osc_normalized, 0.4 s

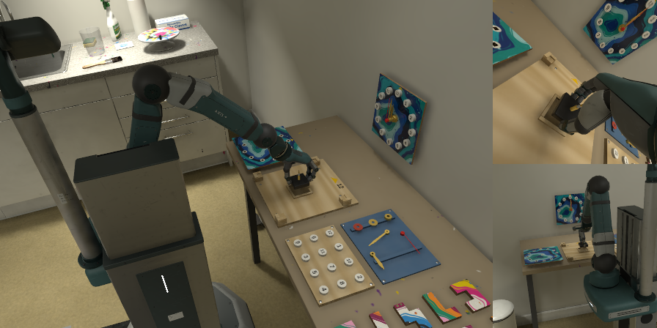R 27 -518 51, -4 0 -100, -5 -100 0, 51, tips 15 13 124, 21 79 126, 5 80 124. Base. Camera -860 -126 872, 77 -19 -61, -30 -95 -9

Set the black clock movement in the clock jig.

[-0.002, -0.002, -0.086, 0.000, 0.000, 0.000, 0.24, 0.000, 0.000, 0.000, 0.000, 0.000, 0.000, 0.000, 0.000, 0.000, 0.000, 0.000, 0.000]
